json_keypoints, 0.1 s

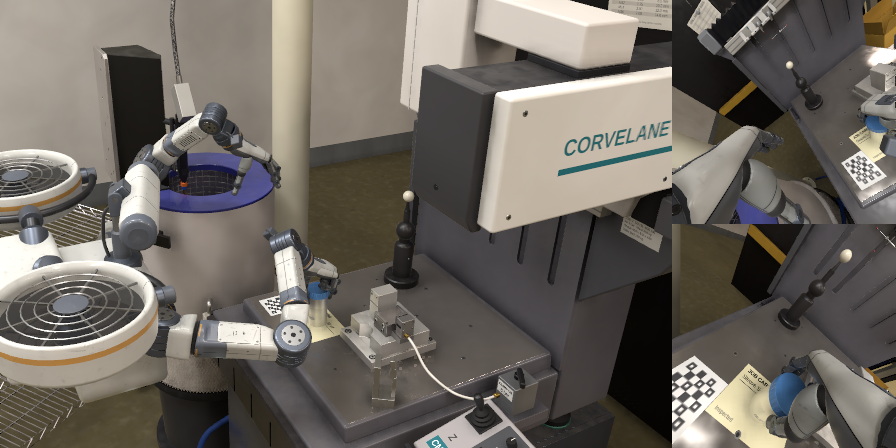R 503 -49 77, 3 1 -100, 99 13 3, 47, tips 15 14 125, 24 75 126, 6 76 126, -10 42 56, -22 42 51. L 431 170 302, 0 0 -100, -100 0 0, 96, tips 15 12 123, 21 -106 124, 4 -106 125, -13 -107 122, -28 -104 102. Camera -275 -1460 1118, 45 77 -46, 87 -49 4
{"right": {"points": [499.7, -49.9, 196.8, 469.8, -52.9, 76.0, 535.9, -44.4, 77.8], "thumb": [14.9, 13.6, 124.5], "index": [24.0, 74.7, 125.7], "middle": [6.4, 75.8, 125.6], "ring": [-10.5, 42.5, 56.1], "little": [-21.7, 41.5, 51.2]}, "left": {"points": [431.4, 169.6, 422.0, 373.4, 169.5, 302.0, 489.4, 169.5, 302.0], "thumb": [15.1, 12.0, 123.1], "index": [21.1, -105.7, 124.2], "middle": [4.0, -106.2, 125.3], "ring": [-12.5, -106.9, 121.5], "little": [-28.1, -104.4, 102.2]}}

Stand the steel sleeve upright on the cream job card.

{"right": {"points": [499.8, -49.8, 195.5, 456.2, -54.7, 74.3, 549.1, -42.7, 76.6], "thumb": [14.9, -3.4, 123.5], "index": [24.0, 93.7, 124.7], "middle": [6.4, 93.8, 124.7], "ring": [-10.5, 41.5, 60.1], "little": [-21.7, 40.5, 53.2]}, "left": {"points": [431.5, 169.8, 422.0, 373.4, 169.6, 302.0, 489.4, 169.6, 302.0]}}
